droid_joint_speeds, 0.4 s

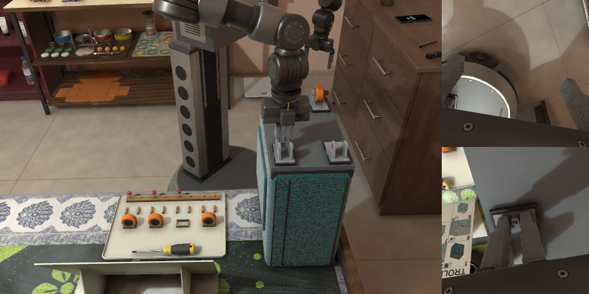R joints 116 41 -129 103 -65 14 -166, 524 -346 905, 1 0 -100, 71 71 0, 13. L joints 56 96 -124 123 -25 -26 11, 131 525 674, 0 -1 -100, 100 4 0, 110. Torso joints 673. Base. Camera 966 -1043 1521, -54 58 -61, 74 67 -4

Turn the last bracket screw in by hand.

[0.00, 0.00, 0.00, 0.00, 0.00, 0.00, 0.00, 1.00, 0.00, 0.00, 0.00, 0.00, 0.00, 0.00, 0.00, 0.00, 0.000, 0.000, 0.000, 0.000]
